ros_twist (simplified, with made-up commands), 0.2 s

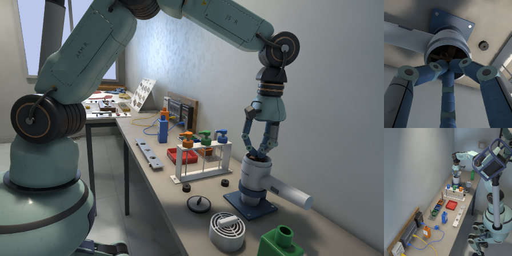R 446 -248 162, 0 -1 -100, 17 99 -1, 3, tips 0 -9 146, 9 5 146, -8 5 147. Base. Camera 61 -588 351, 44 85 -28, 89 -44 8

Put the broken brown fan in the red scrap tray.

twist: {linear: {x: 0.000, y: 0.000, z: 0.000}, angular: {x: 0.00, y: 0.00, z: 0.00}}
gripper: {position: 0.030}
thumb: {thumb_x: 0.000, thumb_y: -0.010, thumb_z: 0.010}
index: {index_x: 0.010, index_y: 0.005, index_z: 0.020}
middle: {middle_x: -0.010, middle_y: 0.010, middle_z: 0.016}
cmd_vel: {linear: {x: 0.000, y: 0.000}, angular: {z: 0.00}}
